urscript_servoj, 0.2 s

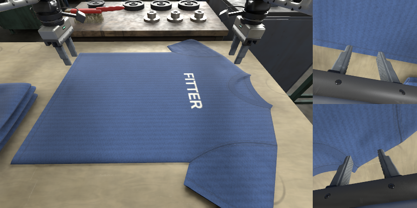R joints 101 20 -125 30 -58 85 -84, 620 -296 853, -1 0 -100, 100 -1 -1, 51. L joints 102 24 -125 35 -59 84 -85, 612 319 853, 0 0 -100, -100 0 0, 50. Torso joints 281. Base. Head 0 49. Camera 118 0 1151, 66 0 -75, 0 -100 0
servoj([1.7664, 0.3421, -2.1816, 0.5232, -1.0038, 1.4797, -1.4693]) # right
rq_move(136) # right
servoj([1.7889, 0.4216, -2.1761, 0.6081, -1.0333, 1.4580, -1.4804]) # left
rq_move(139) # left
set_torso([0.281])
set_base([0.000, 0.000, 0.0000])
set_head([0.0003, 0.8497])

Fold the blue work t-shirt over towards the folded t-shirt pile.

servoj([1.7711, 0.3493, -2.1830, 0.5397, -1.0058, 1.4746, -1.4639]) # right
servoj([1.7902, 0.4225, -2.1765, 0.6109, -1.0338, 1.4571, -1.4803]) # left
